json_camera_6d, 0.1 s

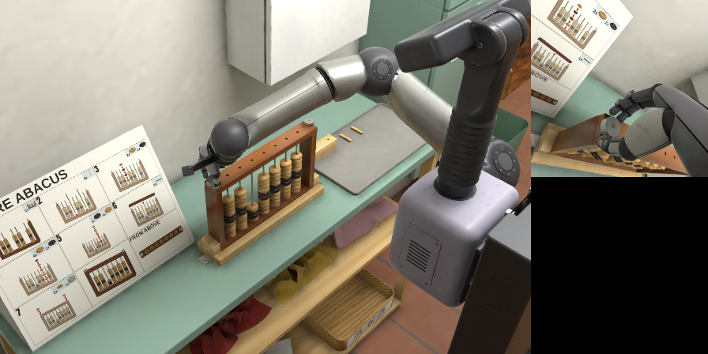R -111 4 1295, 0 74 67, -37 -62 69, 28, tips 12 19 104, 20 60 106, 6 60 105, -8 34 52. Base. Camera 1086, 0 -75 -66
{"arm": {"position": [-0.111, 0.004, 1.295], "rotation": [-0.928, 0.249, -0.276, -0.372, -0.621, 0.690], "gripper": 0.028, "thumb": [0.012, 0.019, 0.104], "index": [0.020, 0.060, 0.106], "middle": [0.006, 0.060, 0.105], "ring": [-0.008, 0.034, 0.052]}, "base": [0.000, 0.000, 0.000]}

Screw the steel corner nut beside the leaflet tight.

{"arm": {"position": [-0.110, 0.005, 1.295], "rotation": [-0.690, 0.484, -0.537, -0.723, -0.453, 0.521], "gripper": 0.029, "thumb": [0.012, 0.019, 0.104], "index": [0.020, 0.060, 0.106], "middle": [0.006, 0.060, 0.105], "ring": [-0.008, 0.034, 0.054]}, "base": [0.000, 0.000, 0.000]}
